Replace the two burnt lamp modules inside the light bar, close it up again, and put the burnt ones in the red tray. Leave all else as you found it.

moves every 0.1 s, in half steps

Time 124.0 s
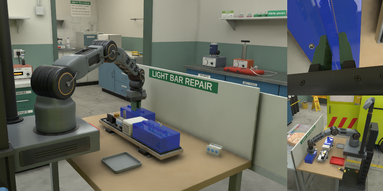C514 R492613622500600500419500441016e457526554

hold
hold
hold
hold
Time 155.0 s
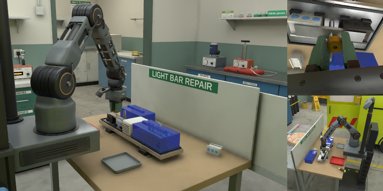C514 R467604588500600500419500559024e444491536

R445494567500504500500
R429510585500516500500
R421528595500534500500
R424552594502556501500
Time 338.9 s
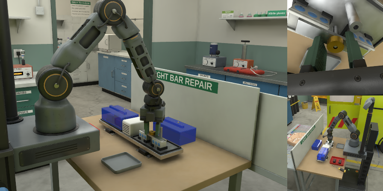C514 R511610525500600500598500481032e470488507

R500500500500474500500
hold
R500500500
R500500500500500500500
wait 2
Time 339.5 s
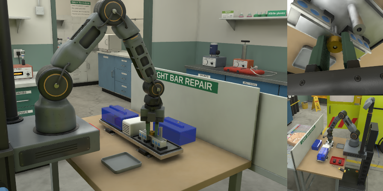C514 R511610525500600500599500486023e470488507

R500500500500548500500
R500500500500598500500
R500500500500618500500
R500500500500616500500
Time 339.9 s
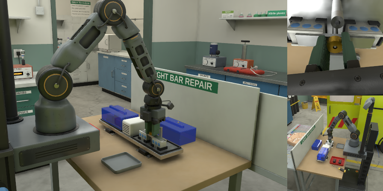C514 R511610525500600500569500427023e470488507

R500500500500596500500
R500500500500576500500
R500500500500566500500
R500500500500564500500
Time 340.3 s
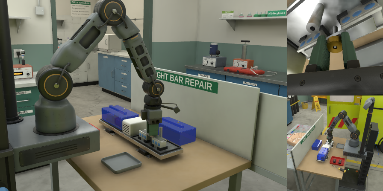C514 R511610525500600500524500403023e470488507

R500500500500564500500
R500500500500562500500
R500500500502562501500
R500500500502564501500
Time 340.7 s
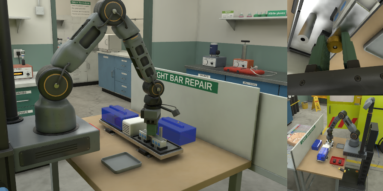C514 R511610525500600500472500404023e470488507

R500500500500564500500
R500500500500564500500
R500500500500564500500
R500500500500562500500
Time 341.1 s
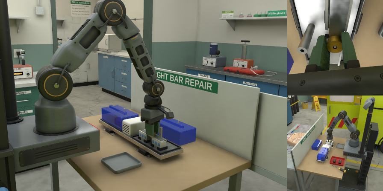C514 R511610525500600499433499426023e470488507

R500500500500492500500
hold
hold
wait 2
R500500500500498500511
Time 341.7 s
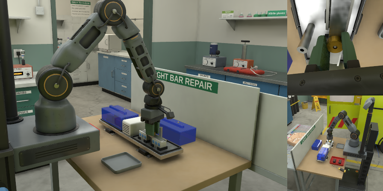C514 R511610525500600499439500421023e470488507

hold
hold
hold
hold
hold
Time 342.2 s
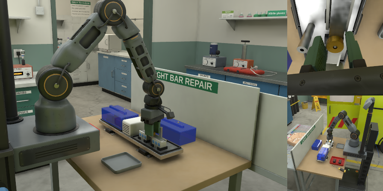C514 R511610525500600499439500421034e470488507

R500482500
R502466501
R505462510500502500500
R515468528500506500503
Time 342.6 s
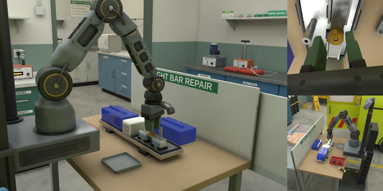C514 R511605526500600500439500421034e467485506

R534468559500512500500
R550470582500518500500
R563484604500520500500
R568502615502520501500
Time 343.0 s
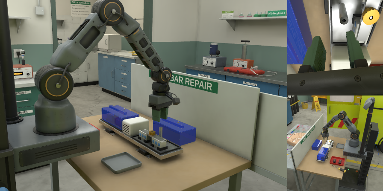C514 R522598542500600499430500429037e469489513

R566520614502520501500
R559532602501520498500
R546534575501514498500
R529528548503510499500
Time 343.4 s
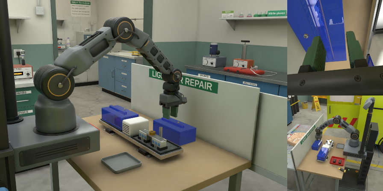C514 R533603562500600499422499438037e477505524

R514516523
hold
hold
hold
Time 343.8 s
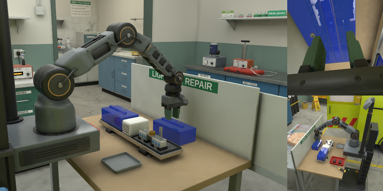C514 R536606566500600500420500440037e479508526

R503508499
R504514500
R504524500
R504526500500502500500
